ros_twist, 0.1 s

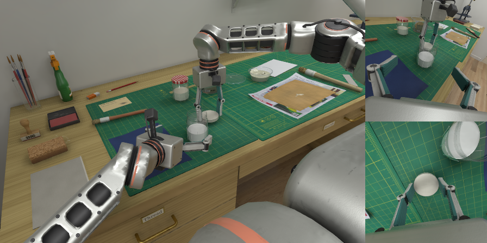R 688 -78 34, 0 0 -100, 13 99 0, 68. L 563 94 86, 55 -76 -34, -81 -59 0, 144. Camera 39 363 509, 75 -38 -54, -49 -87 -6

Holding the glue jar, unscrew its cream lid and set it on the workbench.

right_twist: {linear: {x: 0.002, y: -0.004, z: -0.029}, angular: {x: 0.00, y: 0.00, z: 0.00}}
right_gripper: {position: 0.058}
left_twist: {linear: {x: -0.029, y: 0.039, z: 0.034}, angular: {x: 0.00, y: 0.00, z: 0.00}}
left_gripper: {position: 0.144}
